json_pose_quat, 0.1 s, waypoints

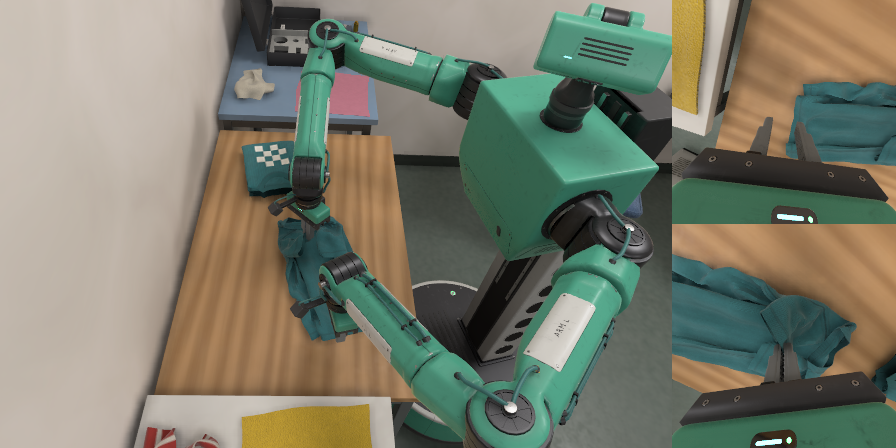R 523 -146 83, -1 4 -100, 51 -86 -4, 3. L 518 144 97, 0 1 -100, -1 -100 -1, 33. Base. Camera 684 582 999, -20 -62 -76, -97 25 5
{"right": {"position": [0.523, -0.146, 0.083], "rotation": [0.019, -0.964, -0.266, -0.001], "gripper": 0.003}, "left": {"position": [0.518, 0.144, 0.097], "rotation": [0.004, -1.000, 0.005, 0.002], "gripper": 0.033}, "base": [0.000, 0.000, 0.000]}

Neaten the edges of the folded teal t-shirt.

{"right": {"position": [0.529, -0.154, 0.096], "rotation": [0.016, -0.951, -0.310, -0.002], "gripper": 0.001}, "left": {"position": [0.519, 0.144, 0.098], "rotation": [0.002, -1.000, 0.004, 0.002]}, "base": [-0.001, 0.000, 0.000]}
